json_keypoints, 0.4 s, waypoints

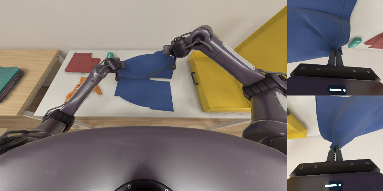R 652 -165 305, 75 -1 -66, 1 100 0, 4. L 669 175 182, 75 0 -67, 1 100 0, 3. Base. Head 0 62. Camera 121 0 713, 47 0 -88, 0 -100 0
{"right": {"points": [562.2, -164.2, 384.6, 651.7, -177.0, 304.8, 651.9, -153.4, 304.8]}, "left": {"points": [579.7, 175.9, 261.8, 669.2, 186.7, 181.8, 669.0, 164.1, 181.7]}, "base": [0.0, 0.0, 0.000], "head": [0.000, 1.081]}

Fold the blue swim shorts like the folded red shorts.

{"right": {"points": [561.7, -164.4, 386.0, 651.4, -175.3, 306.4, 651.6, -155.3, 306.3]}, "left": {"points": [579.4, 175.6, 262.5, 669.1, 185.6, 182.7, 668.9, 164.8, 182.6]}}
